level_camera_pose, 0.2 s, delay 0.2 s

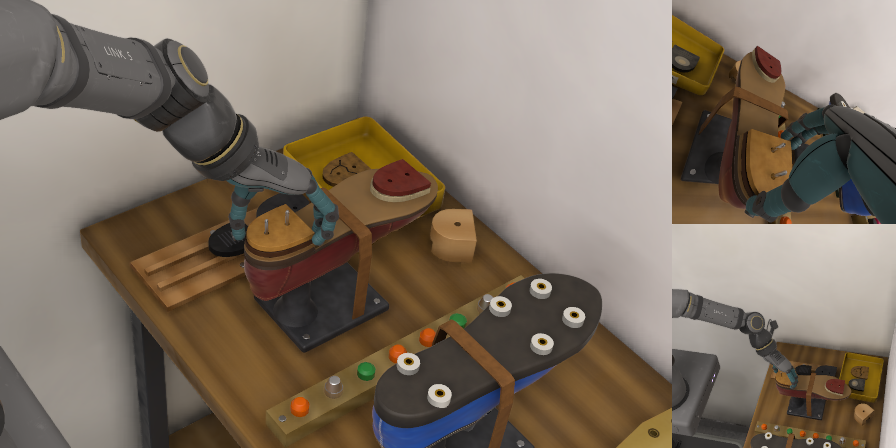R -8 763 819, 0 100 1, 100 0 10, 66, tips 13 0 104, 17 79 105, 3 78 105. Base. Camera 914, 4 68 74, 100 -6 0
R498691455500600501600500510066t500500500i500500500m500500500 B500500500

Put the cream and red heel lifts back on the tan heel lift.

R499682456499600500598501521070t500498500i501502500m500503500
